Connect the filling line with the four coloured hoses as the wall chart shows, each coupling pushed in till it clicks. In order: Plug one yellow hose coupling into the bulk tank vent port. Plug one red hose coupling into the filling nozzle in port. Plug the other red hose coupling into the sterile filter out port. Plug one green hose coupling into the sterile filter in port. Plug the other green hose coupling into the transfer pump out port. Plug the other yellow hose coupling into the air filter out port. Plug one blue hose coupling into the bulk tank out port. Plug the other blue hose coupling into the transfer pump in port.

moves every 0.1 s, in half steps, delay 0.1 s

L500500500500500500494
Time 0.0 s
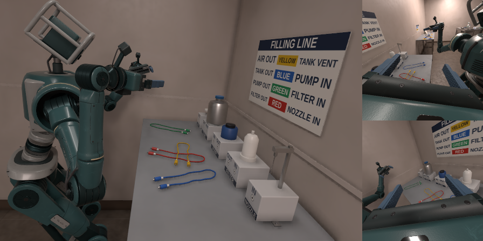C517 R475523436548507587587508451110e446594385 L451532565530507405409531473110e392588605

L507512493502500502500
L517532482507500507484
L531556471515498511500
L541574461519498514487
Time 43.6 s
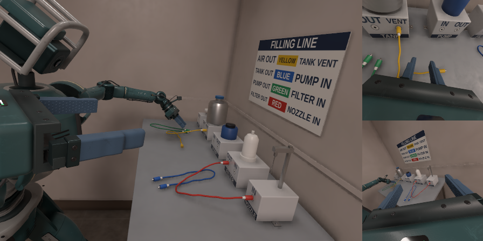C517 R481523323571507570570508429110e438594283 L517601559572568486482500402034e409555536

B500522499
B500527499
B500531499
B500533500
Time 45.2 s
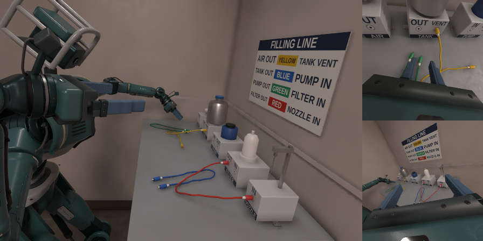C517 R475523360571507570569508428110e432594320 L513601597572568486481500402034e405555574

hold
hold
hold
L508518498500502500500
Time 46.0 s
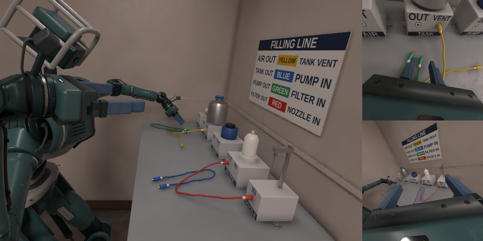C517 R475523360571507570569508428110e432594320 L517610596571568484478500402034e410556573

L524558495500502500500
L516544499
L510532498
L504516499
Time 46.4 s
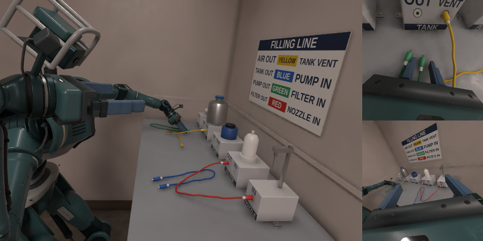C517 R475523360571507570569508428110e432594320 L521622595571568483477499403034e419562570

hold
hold
L500502500500500500466
hold
hold
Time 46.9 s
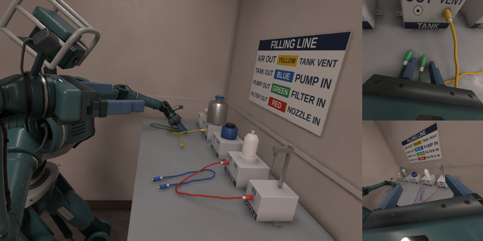C517 R475523360571507570569508428110e432594320 L522622595571568483477500403031e419563570

hold
hold
hold
hold
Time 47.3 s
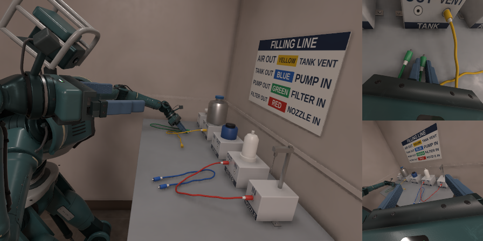C517 R475523360571507570569508428110e432594320 L522622595571568483477500403014e419563570

hold
L502480500
L502454498
L501424494500498500500
L501406485500496500500
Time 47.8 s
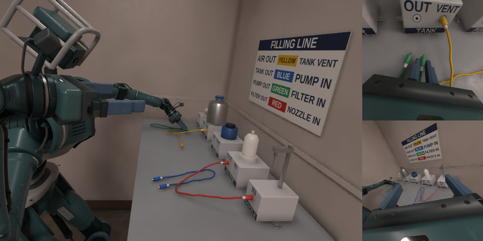C517 R475523360571507570569508428110e432594320 L522616595571568483477500403014e418561571

L506402468500494502500
L508408451500494502500e478458504
L511418434500496500500
L513424424500496500500
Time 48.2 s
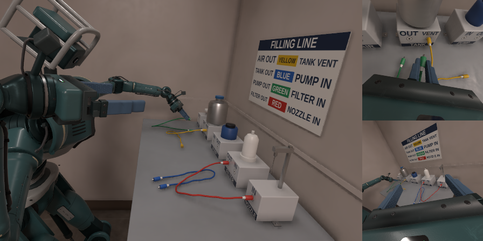C517 R475523360571507570569508428110e432594320 L523598588571569486481500402014e413552572

L516430419500496500500
L516432417498496500500
L515432415498496500500
L516432417500494500500
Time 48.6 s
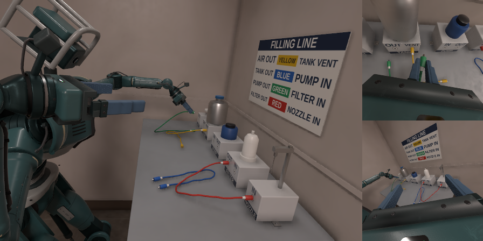C517 R475523360571507570569508428110e432594320 L527580569572568488484500401014e412547572

L514432418500494500500e522462487
L515434415498496500500e525456483
L515442411498496500500
L515452405500496500500
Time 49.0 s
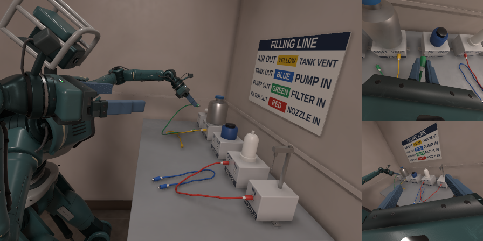C517 R475523360571507570569508428110e432594320 L530565551573568491488500401014e416539569

L515462401500496500500
L514472397500496500500
L511480396500496502500
L511484394500496500500e545456458
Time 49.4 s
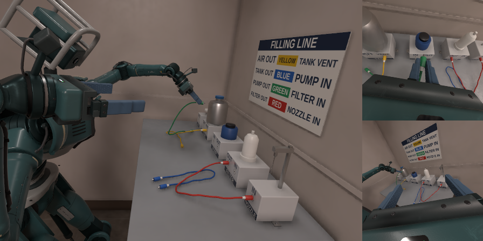C517 R475523360571507570569508428110e432594320 L533558529573568494491500400014e424531564

L513484393500494500500
L513484393500494500500
L513486393
L511486396498496500500
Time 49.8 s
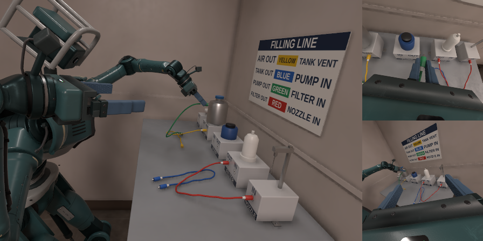C517 R475523360571507570569508428110e432594320 L536554505573568497495500400014e435522554

L511484396498494500500e546464427
L513484393500496500500
L513484393502496500500
L513490395500496500500
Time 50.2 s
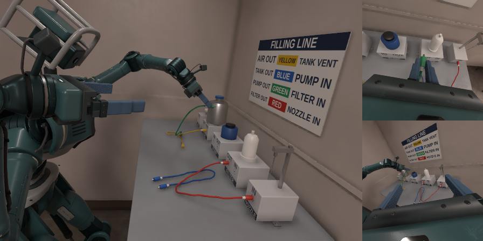C517 R475523360571507570569508428110e432594320 L539551485573568498498500400014e445515538

L514504399500494500500
L517526405500494500500
L519558431500494500500e533512434
L519588461500494500500e530524457
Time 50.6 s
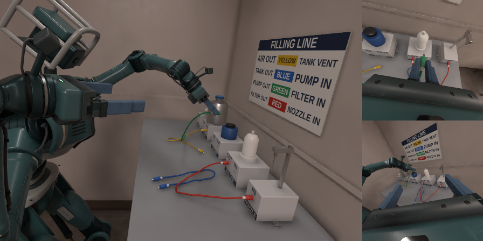C517 R475523360571507570569508428110e432594320 L542553463573569502502500400014e454513520

L519602482e530536476
L519608492498496500500e529542482
L518608496500496500500
L516606497500496500500
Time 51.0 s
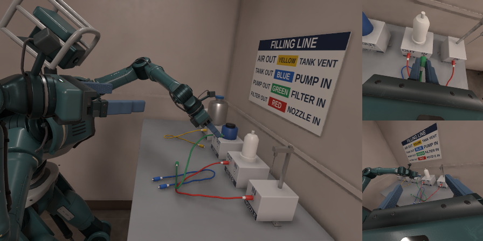C517 R475523360571507570569508428110e432594320 L547577457572569505507500400014e461520513

L518604496500496500500
L521600494500494500500
L527592490
L530580488500496500500
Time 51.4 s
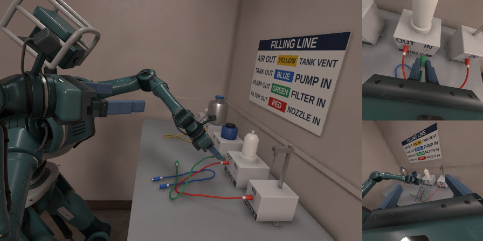C517 R475523360571507570569508428110e432594320 L551599456572569507510500401014e467532508

L528556486
L524532487500498498500
L515514493e502512481
hold
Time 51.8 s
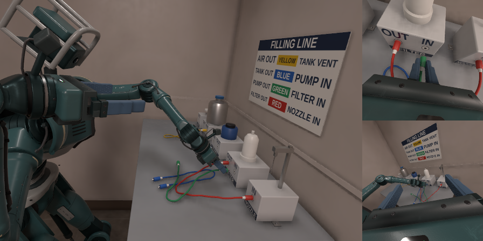C517 R475523360571507570569508428110e432594320 L557610453572569509512500401014e470543501

hold
hold
hold
hold
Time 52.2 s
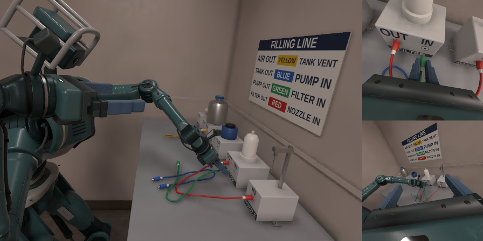C517 R475523360571507570569508428110e432594320 L557610453572568509512500401014e470543499

L513500502
L523502503
L523502501
L516500501
